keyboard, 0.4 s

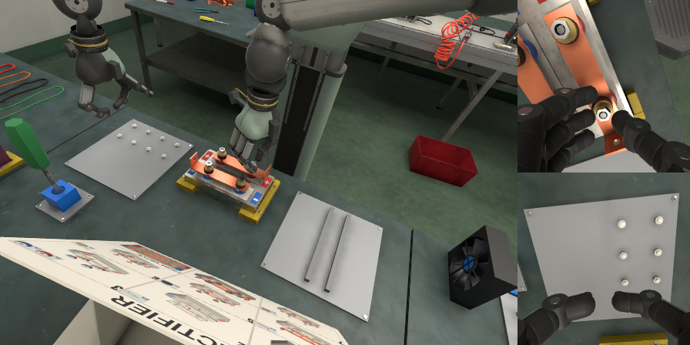R -298 390 535, 0 100 -1, 45 1 89, 13, tips 0 -16 129, 23 102 129, 0 14 130, -23 101 130. L 40 419 450, 0 100 2, 80 -1 60, 14, tips 0 16 145, 23 -15 147, 0 -15 146, -23 -15 147. Base. Camera 517, 9 72 69, 99 -12 0

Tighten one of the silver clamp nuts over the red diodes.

R> x1 L> f8 q21 x1
